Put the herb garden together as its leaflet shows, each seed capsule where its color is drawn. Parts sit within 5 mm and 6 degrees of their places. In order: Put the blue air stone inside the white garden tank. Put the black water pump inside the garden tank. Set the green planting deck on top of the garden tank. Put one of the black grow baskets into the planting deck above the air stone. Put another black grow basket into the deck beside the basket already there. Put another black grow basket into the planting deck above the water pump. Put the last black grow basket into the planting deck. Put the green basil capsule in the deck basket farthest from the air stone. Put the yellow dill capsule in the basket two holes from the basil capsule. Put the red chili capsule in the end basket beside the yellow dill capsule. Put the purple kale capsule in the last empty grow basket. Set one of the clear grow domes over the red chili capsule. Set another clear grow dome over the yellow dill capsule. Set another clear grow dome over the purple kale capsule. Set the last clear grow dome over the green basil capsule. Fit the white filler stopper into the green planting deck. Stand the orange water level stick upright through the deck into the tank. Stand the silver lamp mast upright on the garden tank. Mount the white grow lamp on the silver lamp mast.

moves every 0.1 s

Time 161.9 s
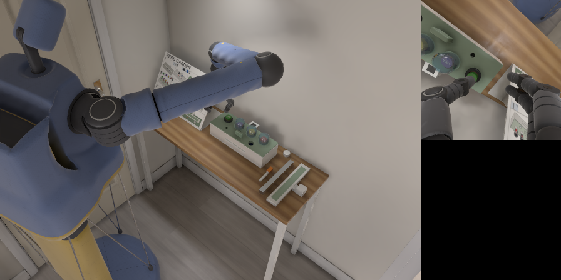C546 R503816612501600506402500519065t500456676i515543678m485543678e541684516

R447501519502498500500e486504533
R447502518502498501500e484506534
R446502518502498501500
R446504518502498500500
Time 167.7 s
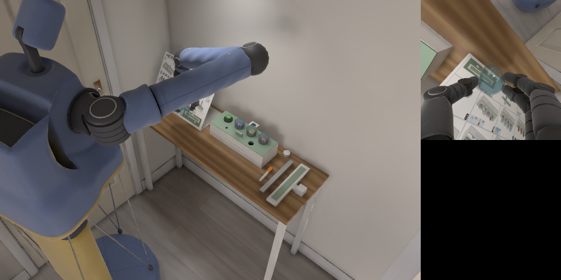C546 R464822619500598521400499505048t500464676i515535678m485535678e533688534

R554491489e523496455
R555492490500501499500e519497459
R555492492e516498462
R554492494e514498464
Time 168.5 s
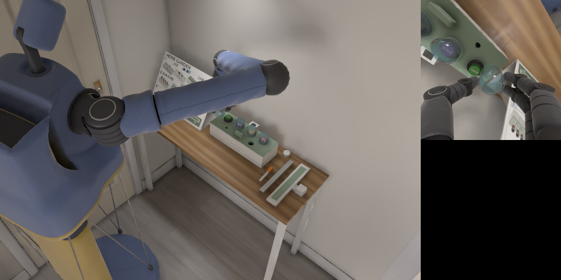C546 R511818613501598521400499506048t500464676i515535678m485534678e546686503

R530501500e503504491
R517502500
R505502500
R501501500
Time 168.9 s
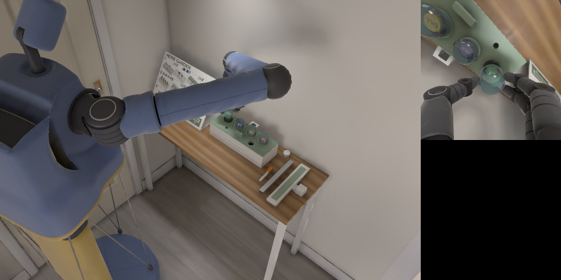C546 R520819613501598521400500507048t500464676i515535678m485534678e546687500

hold
hold
hold
R498504499
R497509498
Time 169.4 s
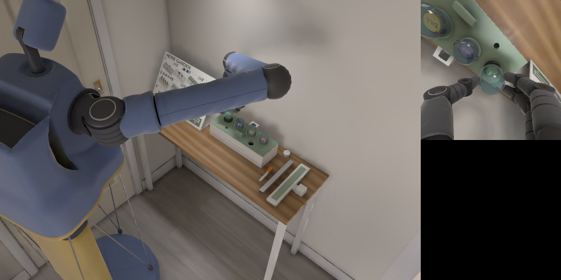C546 R520821613502598521400500507048t500464676i515535678m485534678e546687501

R498514498
R498515500
R498513500
R498508499
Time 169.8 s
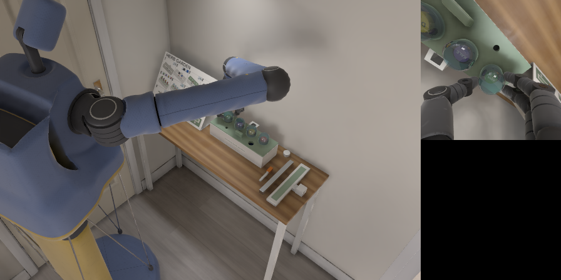C546 R520827613502598521400500507048t500464676i515535678m485534678e546691502

R499503499
hold
hold
Rt500505499i500495499m500496499
Rt500502500i500498500m500499500
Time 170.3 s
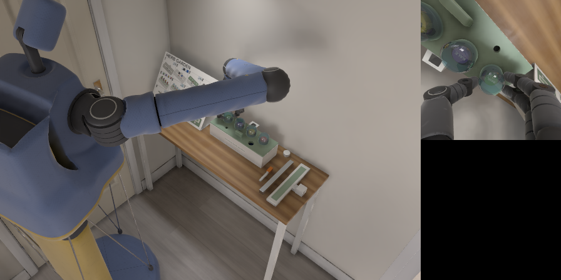C546 R520828612502598521400500507048t500464676i515535678m485535678e546692502

Rt500499500i500501500m500501500
Rt500498500i500502500m500502500
Rt500497500i500504500m500504500
Rt500496500i500505500m500505500
Rt500496500i500505500m500505500
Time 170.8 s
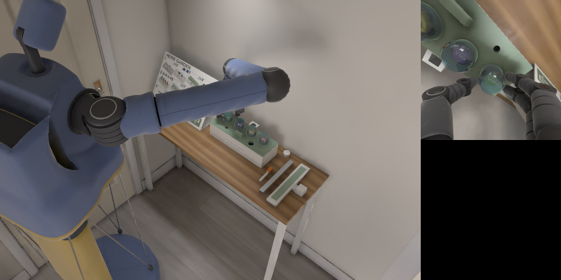C546 R520828612502598521400500507055t500461676i515538678m485538678e546692502

hold
hold
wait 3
R499496500t500499500
R499489500
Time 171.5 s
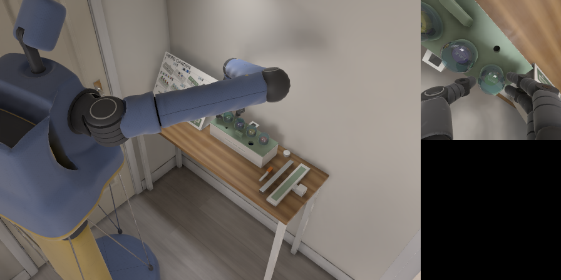C546 R520828613502598521400500507061t500458676i515541678m485541678e547691502

R499480499500501500500t500504500i500496500m500496500e500490497
R500466498499504501500i500495500m500495500e500483494
R504454496499507501500e501480488
R512449492499510501500t500504500i500495500m500495500e502480482
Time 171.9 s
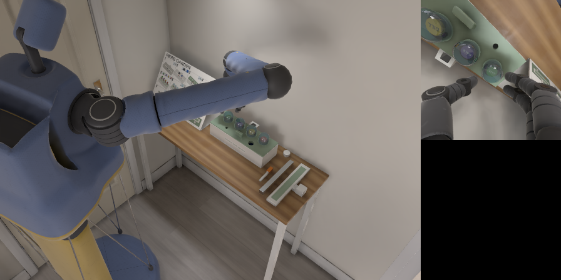C546 R521816612502598521401499512054t500461676i515537678m485537678e547685499

R521449487498511501500t500504500i500495500m500495500e503481477
R530456481498512501500t500504500e503485474
R538464477498512501500t500502500i500498500m500498500e504490470
R544474474498512501500t500502500i500499500m500499500e504496471
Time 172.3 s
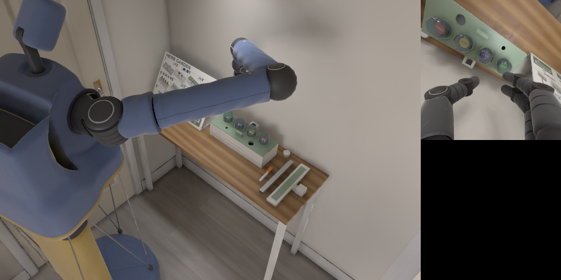C546 R533798604504598518404498528045t500465676i515533678m485533678e548678486

R546481473498512501500t500502500i500498500m500498500e504499471
R549489471498512500500t500499500i500499500m500501500e504503472
R548494471498512500500t500500501m500500501e503504476
R548500471498512500500
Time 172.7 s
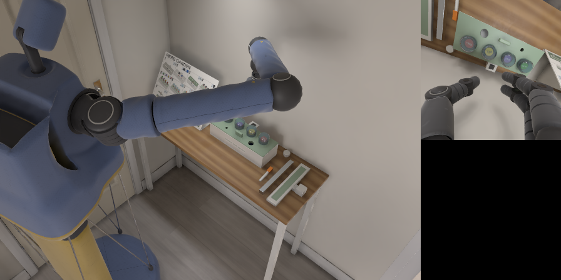C546 R554793592505599515410498544044t500465676i515532678m485533678e549678474

R548505471499511500500t500501500
R547512472499511500500m500499500
R546518472498512500500e502511488
R542524474498512499500e502512493
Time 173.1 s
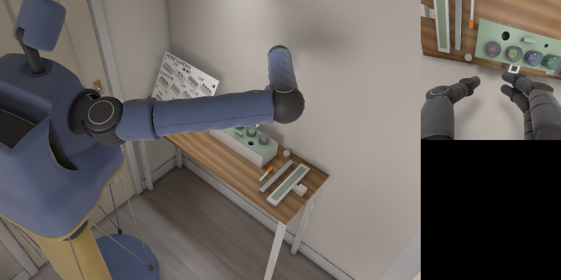C546 R574798580506599513419497559043t500466676i515532678m485533679e550683465

R538530477499511499500e502515496
R533537479499511499500e502518500
R529543482499511499500e502520505
R522548486500511499500e502521510
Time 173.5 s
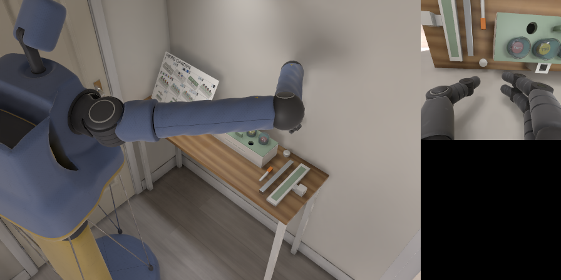C546 R589814571508599510430499571043t500466676i515532678m485532679e551689465

R516552490500511499500e501520515
R509551493500510499500
R504545497500509499500
R501533498500506499500e501523511
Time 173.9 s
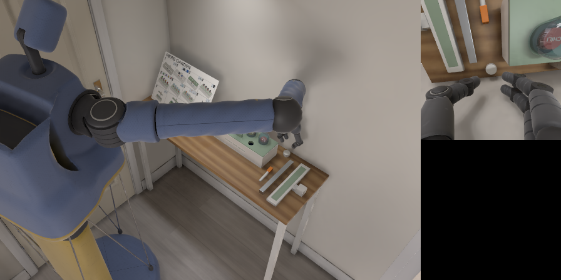C546 R595835567509599507441500581043t500466676i515532678m485532679e551697470

R499519499500504499500e501522506
R499508499
R498503499
hold
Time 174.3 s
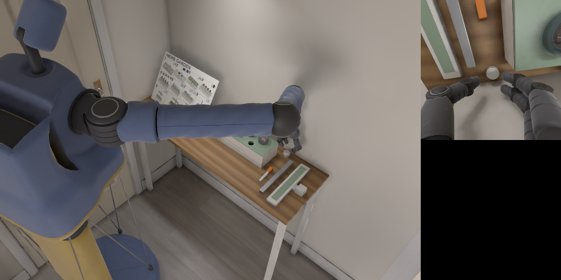C546 R595841567510599507444500583043t500466676i515532678m485532679e551702471

hold
R499498500
hold
hold
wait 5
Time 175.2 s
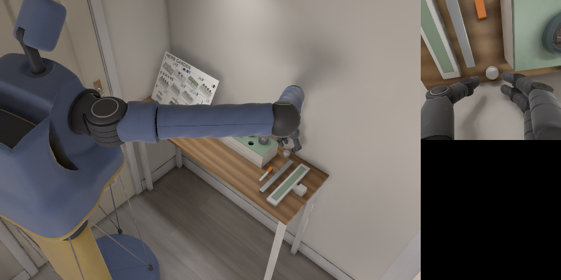C546 R595841567510599507444500583043t500466676i515532678m485532679e551702471

R498504501501500499500
R498511502
R498518501
R499520501t500504500i500496500m500495499
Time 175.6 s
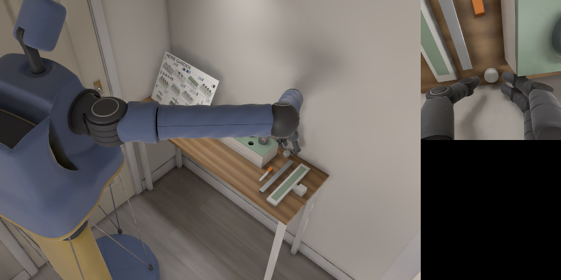C546 R594847568511599508444500583043t500466676i515532678m485532679e551705472

R499519500t500505500i500495500m500494499
R499514499
R499507499t500505500i500495500m500495500
Rt500505500i500495500m500496500
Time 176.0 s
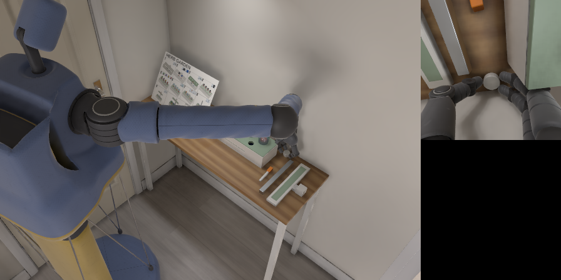C546 R595853568511599508444500583031t500472676i515526678m485526678e551708474

Ri500495500m500496500
Rt500505500i500495500m500496500
Rt500501500i500499500m500500501
Rt500506498i500496499m500496499
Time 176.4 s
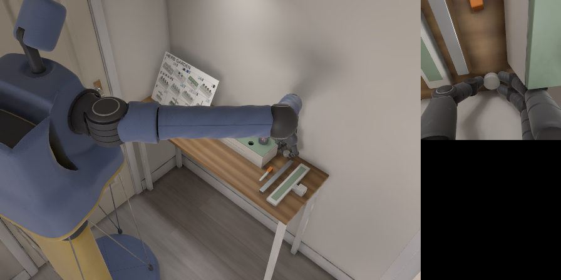C546 R595853568511599508444500583027t500474677i515524678m485525679e551708474

R498497499t500511496i500492497m500492497
R498490499t500515494i500489496m500489496
R498479499
R498464499t500514495i500489496m500489496e501486494
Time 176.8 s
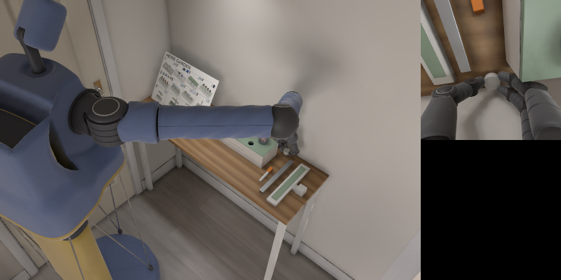C546 R594848568511599508444500583024t500476676i515523678m485523678e551707472

R497452499e501480491
R495444500500498500500e500478490
R494441500499496500500m500489497
R492441500499495500500
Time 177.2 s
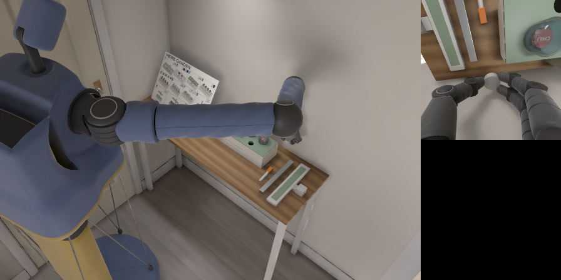C546 R593825568511599508441500581024t500476676i515523678m485523678e551697466

R489442500499494501500
R484443499499494501500
R478445500499494500500e498481489
R468452499499494500500
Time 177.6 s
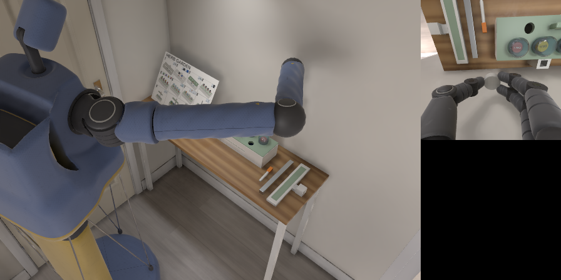C546 R586803568511599509434500575024t500476676i515523678m485523678e551690458

R459461500499493501500
R450480501499493501500
R445500501499493500500
R446518500499493500500e501505501
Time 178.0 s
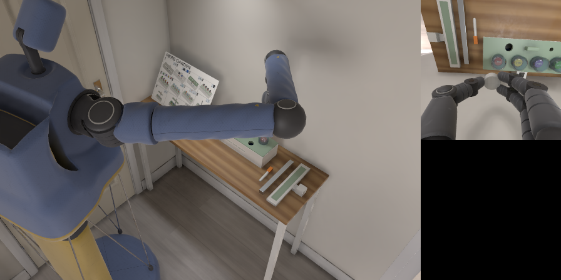C546 R566797568510599510427501568024t500476676i515523678m485523678e550688455

R451529500500492501500e501507504
R458538500500493501500e501509508
R465543500500493501500
R474544500500493501500
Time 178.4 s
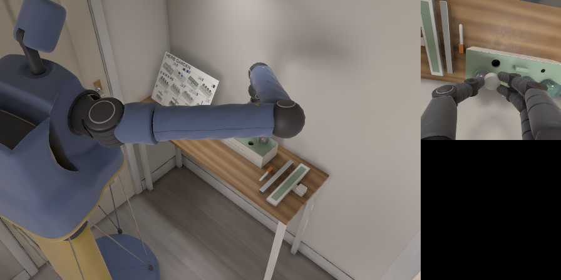C546 R550814569509599510420501560024t500476676i515523678m485523678e551691458

R483542500501494501500
R490531499501496500500
R496517499501498500500
R498507499
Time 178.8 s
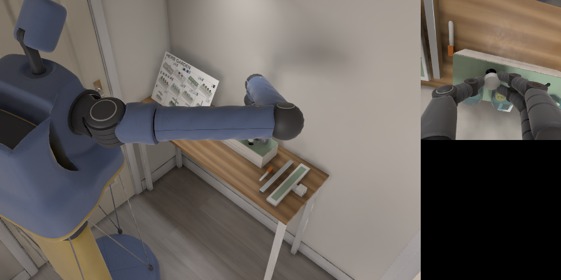C546 R547826569508599511417500556024t500476676i515523678m485523678e551696461

R499502500
R499500500
hold
hold
hold
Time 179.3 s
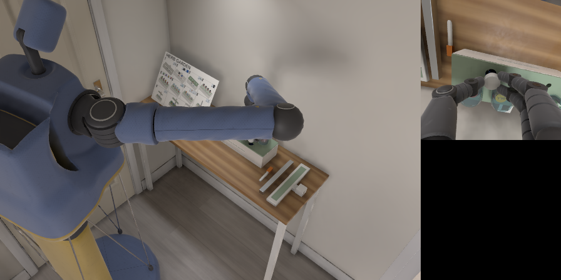C546 R547827569507599511417500556024t500476676i515523678m485523678e551696461

R500504499500499500500
R501510498
R500512498e500502508
R499509500e500500508
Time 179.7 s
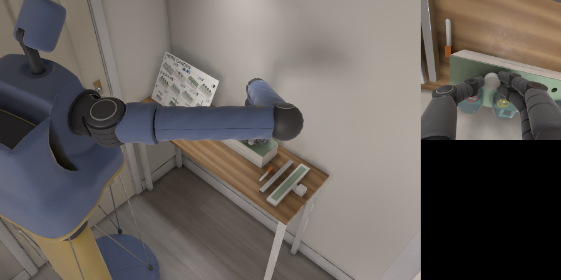C546 R547832569507599511417500556024t500477676i515523678m485523678e551697462

R498504501500500500500e500502504
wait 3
Rt500510497i500492498m500491497
Rt500503499i500497499m500497499
Rt500499500i500501500m500501500
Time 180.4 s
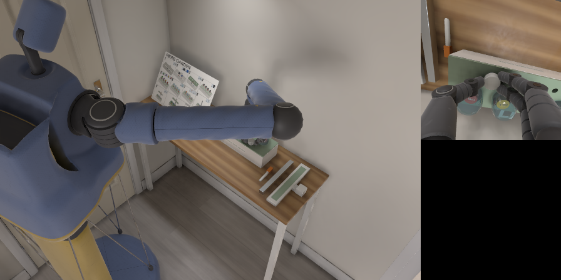C546 R547832569507599511417500556025t500476676i515523678m485524678e551697462

Rt500498500i500502500m500502500
Rt500497500i500503500m500503500
Rt500496500i500504500m500504500
hold
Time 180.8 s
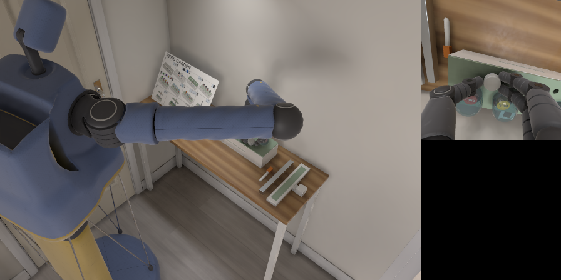C546 R547832569507599511417500556032t500472676i515526677m485527678e551697463

Ri500504500
hold
hold
Ri500502501
R499495500498500500500
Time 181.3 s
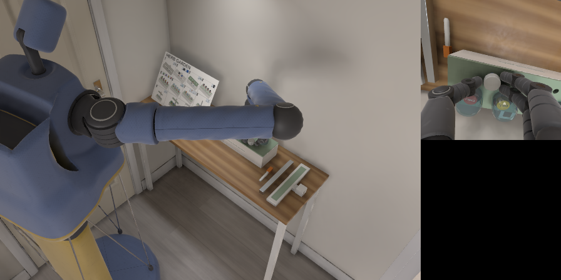C546 R547832569507599511417500556035t500471676i515529677m485529678e551697463

R499492500497500501500
R499487501495500503500
R499485501493500505500t500499500i500499500
R498487501493500504500m500501500
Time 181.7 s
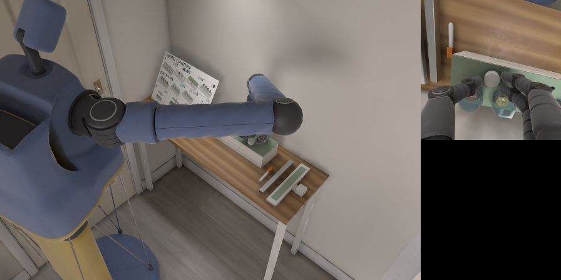C546 R547828569503600504417500556036t500471676i515530678m485529678e551695467

R498492501495500503500
hold
R499497499
Rt500499501
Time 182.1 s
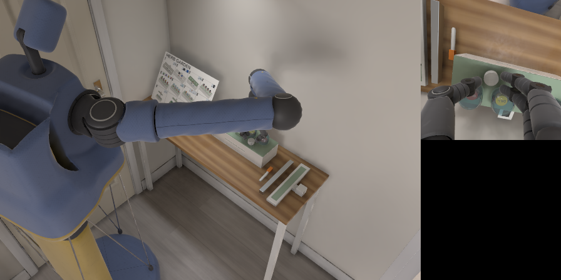C546 R547826569500600500417500556037t500470676i515529678m485529678e551694470

Rt500504501i500495500m500495500
hold
Rt500505500
Rt500506500i500495500m500495500
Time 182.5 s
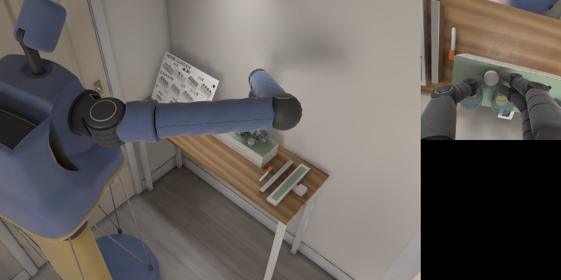C546 R547826569500600500417500556029t500474677i515525678m485525678e551694470

Rt500506500i500495500m500495500
Rt500505500
Rt500506500i500495500m500495500
Rt500506500i500495500m500495500
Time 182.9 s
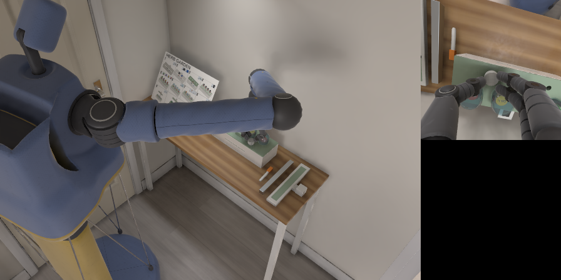C546 R547826569500600500417500556018t500480677i515520678m485520678e551694470

Rt500505500
Rt500506500i500495500m500495500
Rt500505500i500495500m500495500
Rt500505500i500495500m500495500
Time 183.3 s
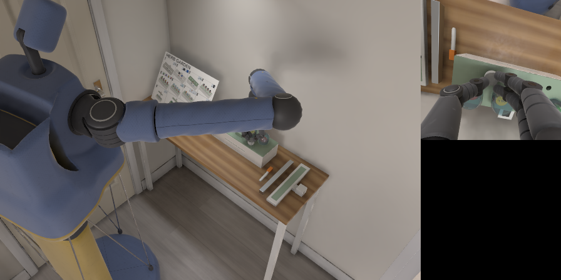C546 R547826569500600500417500556005t500487677i515514678m485515678e551694470

Rt500505500i500495500m500495500
Ri500495500m500495500
R498500500i500495500m500495500
R498503500t500504498i500498499m500498499
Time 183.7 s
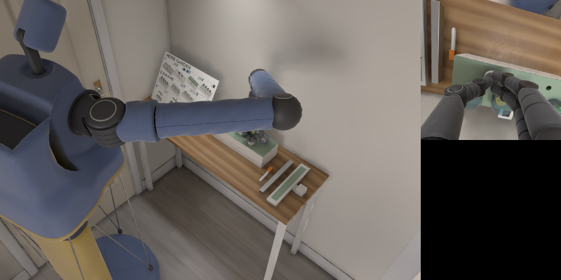C546 R547827569500600500417500556000t500492677i515509678m485509678e551694470

R499506500t500513494i500491496m500491496
R499507499t500521489i500485493m500485493
R498509499t500527484i500478489m500478489
R498511499t500525484i500479489
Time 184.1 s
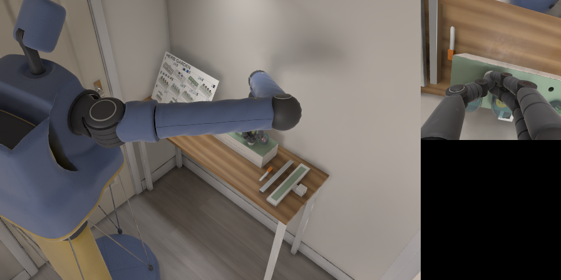C546 R547829569500600500417500556000t500497674i515505676m485506676e551695471

R499512499
R499511499
R499513499
R499515498
